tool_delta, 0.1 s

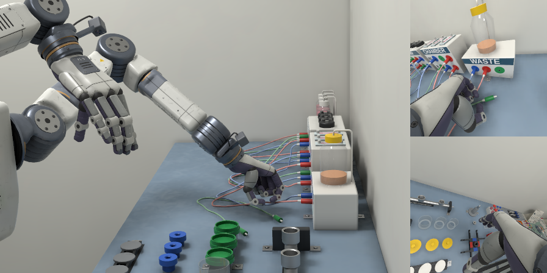R -175 269 1056, 0 100 0, 78 0 -62, 96, tips 15 -12 123, 21 106 124, 4 106 125, -13 107 122, -28 104 102. L 123 581 1553, 16 95 -27, -86 0 -52, 6, tips 18 -32 106, 18 -62 107, 6 -44 74, -10 -40 66, -22 -39 60. Base. Camera 614, -1 25 97, 100 5 0

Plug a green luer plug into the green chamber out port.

R500501500 L508495519500500500500t500500500i500500500m500500500r500500499l500500499 B500500500
